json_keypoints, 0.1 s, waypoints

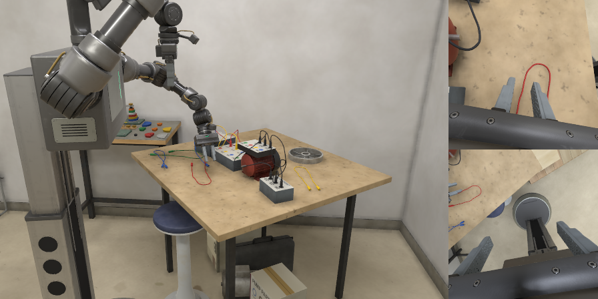R 312 55 524, 0 0 -100, 0 -100 0, 110. L 461 405 94, 14 -53 -84, -97 -24 -1, 28. Base. Camera 366 -1183 709, 10 94 -34, 99 -10 0
{"right": {"points": [311.7, 54.9, 643.9, 311.7, 119.9, 523.9, 311.8, -10.1, 523.9]}, "left": {"points": [444.0, 468.2, 195.0, 437.1, 399.3, 94.0, 484.2, 411.1, 94.5]}, "base": [0.0, 0.0, 0.000]}

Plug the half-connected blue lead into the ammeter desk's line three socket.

{"right": {"points": [311.7, 54.4, 643.7, 311.7, 119.5, 523.8, 311.8, -10.5, 523.7]}, "left": {"points": [437.2, 463.9, 167.7, 427.4, 397.1, 65.6, 474.7, 407.9, 65.6]}, "base": [0.1, 0.0, -0.001]}
